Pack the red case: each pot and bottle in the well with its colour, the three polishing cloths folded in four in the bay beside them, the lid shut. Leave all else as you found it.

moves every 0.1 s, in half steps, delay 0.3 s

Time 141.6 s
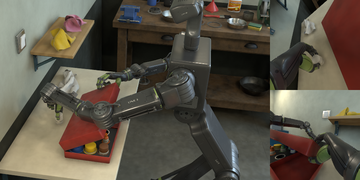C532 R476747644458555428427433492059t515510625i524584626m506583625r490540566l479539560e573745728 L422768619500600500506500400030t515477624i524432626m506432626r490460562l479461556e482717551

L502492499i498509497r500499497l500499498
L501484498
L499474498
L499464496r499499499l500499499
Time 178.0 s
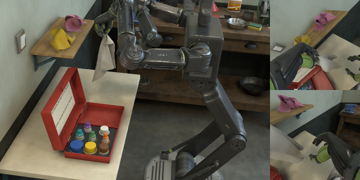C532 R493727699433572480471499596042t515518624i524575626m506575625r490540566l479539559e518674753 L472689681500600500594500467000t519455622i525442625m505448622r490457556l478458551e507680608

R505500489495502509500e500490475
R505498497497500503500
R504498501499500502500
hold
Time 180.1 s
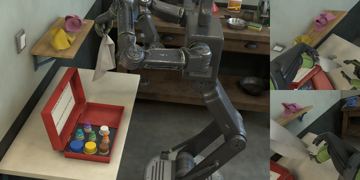C532 R490730693422559479474500596042t515518624i524575626m506575625r490540566l479539559e518667738 L472689680500600500594500467000t519455622i525442625m505448622r490457556l478458551e507680608

R486510498
R492506498
R496504499
hold
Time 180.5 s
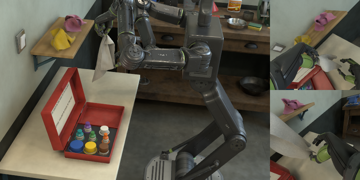C532 R485734691422559479474500596042t515518624i524575626m506575625r490540566l479539559e517671738 L472689680500600500594500467000t519455622i525442625m505448622r490457556l478458551e507680608

hold
hold
hold
hold
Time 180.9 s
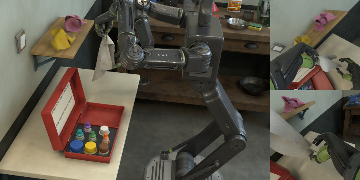C532 R484735691422559479474500596042t515518624i524575626m506575625r490540566l479539559e516672738 L472689680500600500594500467000t519455622i525442625m505448622r490457556l478458551e507680608

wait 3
Rt500502500i500498500m500499500
Rt501510499i499494499m500495499r500500498l500500499
Rt500504500i500497500m500498500r500500499l499500500
Rt501511498i500494499m500494499r500500498l500500499
Rt499500500i501500500m500500501r500500501l500500501
Rt500509498i500495499m500495499r500500499l501500499
Rt499497501i500501500m500501500r500500501l500500501
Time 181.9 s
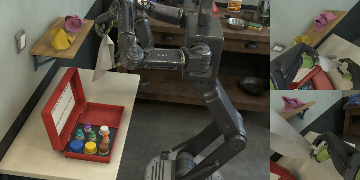C532 R484735691422559479474500596032t516525624i523570625m506572625r490540565l479539559e516672738 L472689680500600500594500467000t519455622i525442625m505448622r490457556l478458551e507680608

Rt501507499i499496500m500495499r500500499l500500499
Rt500497502i500499501m500498501r500500501l500500501
Rt501505499i500497500m500497500r500501500l501500500
Rt500496501i501500500m500500501r500500501l501500501
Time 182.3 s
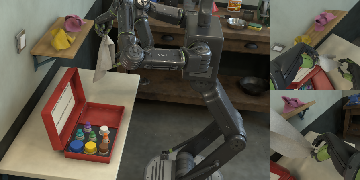C532 R484735691422559479474500596023t515530623i524567625m506569624r490540565l479539559e516672738 L472689680500600500594500467000t519455622i525442625m505448622r490457556l478458551e507680608

Ri500501500
Rt500499500i499500500
Rt500510498i499495499m500495498r500500498l500500499
Rt500503500i500499500m500498499r499500500l500500499
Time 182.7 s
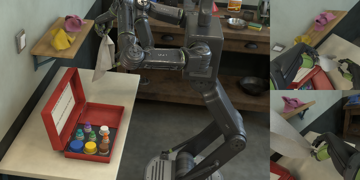C532 R484735691422559479474500596020t516531623i524565625m506566625r490541565l479539559e516672738 L472689680500600500594500467000t519455622i525442625m505448622r490457556l478458551e507680608

Rt501512497i500495499m500493498r500500498l500500498
Rt500499500i500501500m500500501r500500501l500500501
Rt500507498i500496499m500496499r500500499l500500499
Rt499496502i500501501m500501501r500500501l500500501
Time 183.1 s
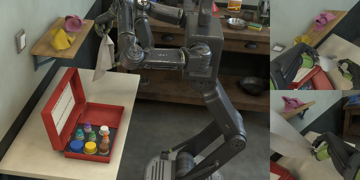C532 R484735691422559479474500596014t516534623i523563625m506564624r490540565l479539559e516672738 L472689680500600500594500467000t519455622i525442625m505448622r490457556l478458551e507680608

Rt501509497i499495499m500495498r500500499l500500499
Rt500497501i500501500m500501500r500500501l500500501
Rt501509497i500495498m500495498r500501499l501500499
Rt499495503i501499501m500499502r500500501l501500501
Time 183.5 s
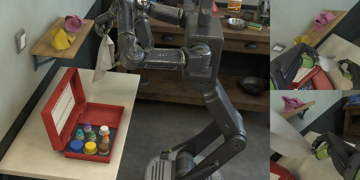C532 R484735691422559479474500596009t515537623i523561625m506561624r490540565l478539559e516672738 L472689680500600500594500467000t519455622i525442625m505448622r490457556l478458551e507680608

Ri501500502
Ri501500502m500500502l500500501
Rt501508498i499497499m500496499
Rt502519493i498491496m499491496r500500497l500500497
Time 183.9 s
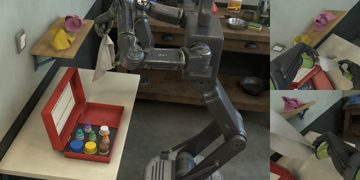C532 R484735691422559479474500596000t516542622i523558624m506557623r490540565l479539559e516672738 L472689680500600500594500467000t519455622i525442625m505448622r490457556l478458551e507680608

Rt500503500i500495500m500496500r500500501l500500501
Rt499494502i501502501m500497501r500500501l500500501
Rt500507498i499497499m500496499r500501500l500500501
Rt502523490i498490495m499490494r500500497l501500497
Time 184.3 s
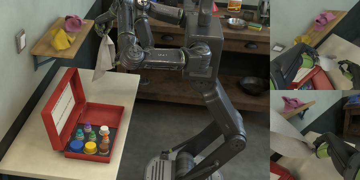C532 R484735691422559479474500596000t516543623i523556624m506555624r490540565l479539559e516672738 L472689680500600500594500467000t519455622i525442625m505448622r490457556l478458551e507680608

Rt504533483i497485493m499486491r500500497
Rr500500497
Rr500500497l501501497
Rr500500497
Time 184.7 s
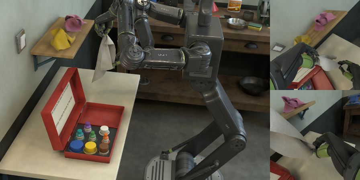C532 R484735691422559479474500596000t516542623i523554624m506553625r490540564l479539559e516672738 L472689680500600500594500467000t519455622i525442625m505448622r490457556l478458551e507680608

Rr500500497l500500498
Rr500501497l500500498
Rl500500498
Rr500501498l500501498
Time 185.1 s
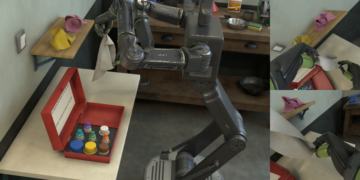C532 R484735691422559479473500596000t516544623i523554624m505551624r490540561l479540555e516672738 L472689680500600500594500467000t519455622i525442625m505448622r490457556l478458551e507680608

hold
Rr499501499l500501499
Rr499501499l500501499
hold
Rr500501499
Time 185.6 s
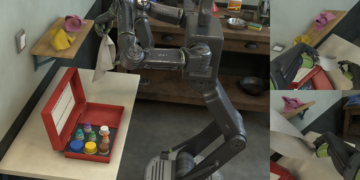C532 R484735691422559479473500596000t516544623i523554624m505551624r491541557l479540552e516672738 L472689680500600500594500467000t519455622i525442625m505448622r490457556l478458551e507680608

R504496507502498499500 L504500501
R505496514507494496500 L505500503501500502500
R506494522512490495500 L507502504
R509492529514486493500r500501500 L509502505
R509492536519482493500 L511504505499500502500
R510490540521480491500 L513506506501502504500
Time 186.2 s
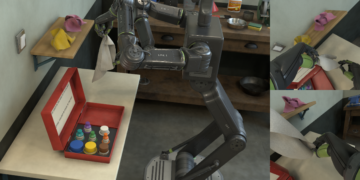C532 R484735692423560478472498596000t516544623i523554624m505551624r490542556l478541551e517670739 L472690681499600500594501467000t519455622i525442625m505448622r490457556l478458551e507680607

R512490540522480489500 L513506506
R510490540522482489500 L513506506501500502500
R510490540521482491500 L513508506
R510490538521482491500 L513508506501500502500
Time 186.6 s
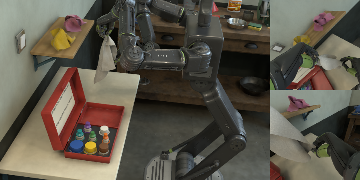C532 R486734699430567477459488591000t516545623i523554624m505551623r490543556l478541551e519664746 L474691681498600501594502466000t519455622i525442625m505448622r490457556l478458551e507681607

R509488536521480491500 L512508508
R508486538522480489500 L512510508501500502500
R508486538522480489500 L514510508501500504500
R509486536521480491500 L514510508
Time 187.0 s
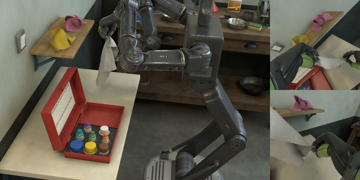C532 R488732708438576479446478581000t516545623i523554624m504551623r490543556l478541551e523657754 L476693682496600502594504466000t519455622i525442625m505448622r490457556l478458551e507683606

R510486534521482491500 L514512508501502502500
R510486534523482492500 L512512508501502502500
R510486534523480490500e536484549 L512512508
R508484533522480489500e537498562 L514512508501500502500
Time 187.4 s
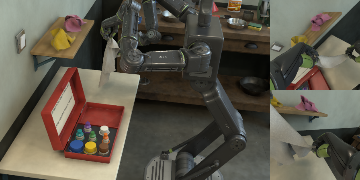C532 R490730715447583483433470568000t516545623i523554624m504551623r490543556l478541551e530650763 L478695684494600503594507466000t519455622i525442625m505448622r490457556l478458551e507684606

R508484533521482491500e536506566 L516514510501500504500
R508484533521482491500e538508560 L514514510
R508484531521480491500e542510559 L514514510501500502500
R507482529521480491500e541512557 L514514510501500502500
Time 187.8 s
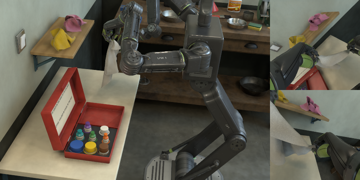C532 R491728723455589490421466552000t516545623i523554624m504551623r490543556l478541551e537647773 L481699686492600504593509466000t519455621i525442625m505448622r490457556l478458551e507686607

R507482527522480489500e540514552 L515516512
R507482527522480489500e541516548 L515516512501500502500
R507482527521480491500e540518544 L515516512501500504500
R507482527523480492500e539520540 L515516512
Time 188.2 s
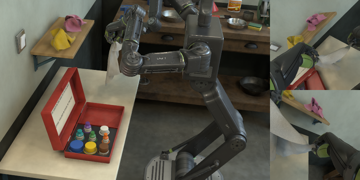C532 R493725730462592498413465534000t516545623i523554624m504551623r490543556l478541551e546649786 L483702688490599504593511466000t519455621i525442625m505448622r490457556l478458551e507688608

R508482525523480492500e536520537 L515516512501500502500
R508482523522482489500e532522534 L515516514501500502500
R508480523522482489500e531520529 L515516514
R506482522521480491500e530520527 L515518514501500502500
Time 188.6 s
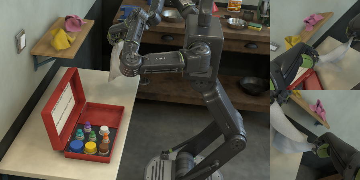C532 R494722736468594506407467518000t516545623i523555624m504551623r490543556l478541551e555652796 L485705691488599505593513466000t519455621i525442625m505448622r490457556l478458551e506690610

R506482522521480491500e527520524 L516518517501502504500
R507482521521482491500e520518518 L516516517
R508484517519484491500e518510511 L515516514501500502500
R505486512517486492500 L510510509
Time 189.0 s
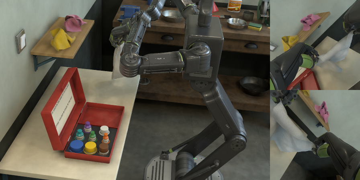C532 R496718742473595518404473497000t516546623i523555624m504551623r490543556l478541551e562657802 L489710695486599505593515466000t519455621i525442625m505449622r490457556l478458551e505692612

R504488507512490495500 L509508505
R503492503507494498500 L506504502
hold
hold
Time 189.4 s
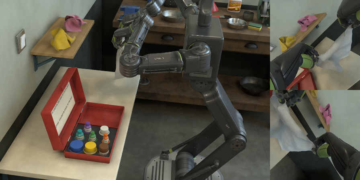C532 R497715746476593527403480484000t516546623i523555624m504551623r490543556l478541551e566659805 L491713698484599506592517466000t519455621i525442625m505449622r490457556l478458551e505694615

R502498499
hold
hold
hold
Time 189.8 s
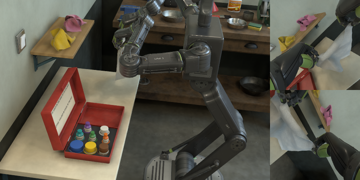C532 R497714748477593530404483479000t516546623i523555624m504551623r490543556l478541551e567659805 L491714699484599506592517466000t519455621i526442625m505449622r490457556l478458551e505695616

hold
hold
hold
hold
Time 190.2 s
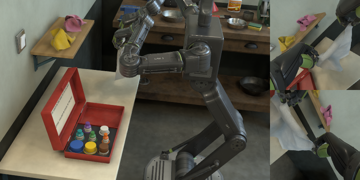C532 R497714748477593530404483479000t516546623i523555624m504551623r490543556l478541551e567659806 L491714699484599506592517466000t519455621i526442625m505449622r490457556l478458551e505695616

hold
R502500499502500501500
R502500501504500501500 L502500499499498502500
R502502501504500501500 L502502499
R504504501504500501500 L502504499500498500500
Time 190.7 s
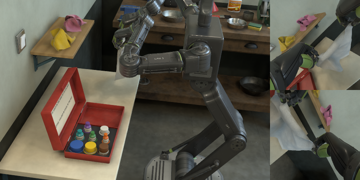C532 R497714748477593530404483479000t516546623i523555624m504551623r490543556l478541551e567659806 L491714699484599506592517466000t519455621i526442625m505449622r490457556l478458551e505695616

R503504503504500501500 L503504497500496500500
R503502503504500501500 L503504497502496501500
R503502503504502501500 L503504497502496501500
R501504502506502502500 L501504496
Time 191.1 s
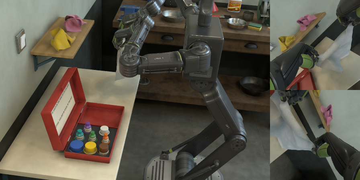C532 R497715748476592532404483479000t516546623i523555624m504551623r490543556l478541551e567659805 L491715699483598506593518467000t519455621i526442625m505449622r490457556l478458551e505695617

R502502501 L501502498500498500500
R502500499
R502500501502500501500 L502500499500498500500
Re495508503
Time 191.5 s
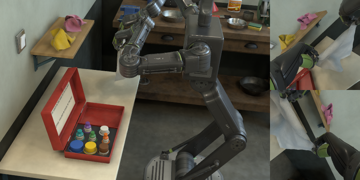C532 R497716750476591534404482479000t516546623i523555624m504551623r490543556l478541551e566659805 L492716699483598506593518469000t519455621i526442625m505449622r490457556l478458551e505696617

hold
hold
hold
hold
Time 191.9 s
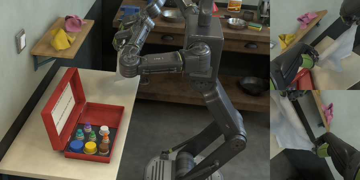C532 R497717750476590536404482479000t516546622i523555624m504551623r490543556l478541551e565660805 L492717699483598506594518470000t519455621i526442625m505449622r490457556l478458551e505696617

hold
R503496495
hold
R502496494
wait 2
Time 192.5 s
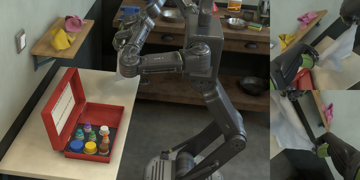C532 R497717750476590536404482479000t516546622i523555624m504551623r490543556l478541551e565660806 L492717699483598506594518470000t519455621i526442625m505449622r490457556l478458551e505696617

R502498499
R502496499
R502494499
R503488497
R503482497 L503496497500498500500
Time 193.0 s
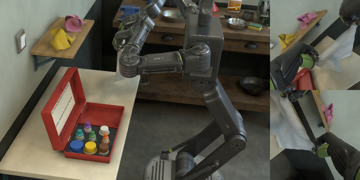C532 R497716750476590536404482479000t516546622i523555624m504551623r490543556l478541551e565660805 L491717699483598506594518471000t519455621i526442625m505449622r490457556l478458551e505696617

R501476496 L503496497500496500500e499492504
R501474496 Le499486502
R503472497 L502496499500498500500e500478500
R503470497 L501494498500496500500e499480498
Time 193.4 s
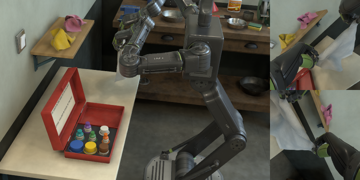C532 R497714750475590536404482479000t516546622i523555624m504551623r490543556l478541551e566659805 L492717699483598505594518471000t519455621i526442625m505449622r490457556l478458551e505696617

R501474498 L501496498500496500500e499484498
R502478499
R502478499 L502494499502498501500
R503486497 Le498490499
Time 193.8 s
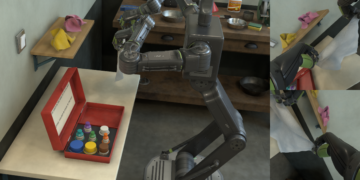C532 R497709749476590536404482479000t516546622i523555624m504551623r490543556l478541551e567657805 L491716699483598505595517474000t519455621i526442625m505449622r490457556l478458551e504692618

L503498497500498500500
hold
hold
hold
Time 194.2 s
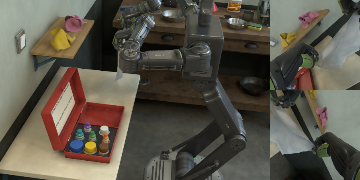C532 R497705749475590536404482479000t516546622i523555624m504551623r490543556l478541551e568656805 L492716699483598505595518475000t519455621i526442625m505449622r490457556l478458551e504690618

hold
hold
hold
hold
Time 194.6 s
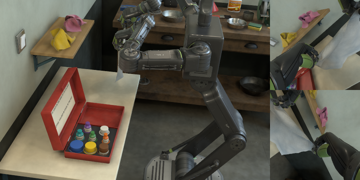C532 R497705749475590536404482479000t516546622i523555624m504551623r490543556l478541551e568656805 L492716699483598504595517476000t519455621i526442625m505449622r490457556l478458551e504689618

hold
hold
hold
hold
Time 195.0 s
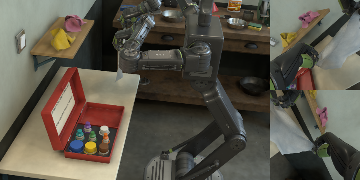C532 R497705749475590536404482479000t516546622i523555624m504551623r490543556l478541551e568656805 L492716699483598504595517475000t519455621i526442625m505449622r490457556l478458551e504689618

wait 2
R499498498 L499500498
R496502499 L496502499
R492506500 L492506498
R488510499 L488510499
R484514500 L482514499
R481516501 L480518499
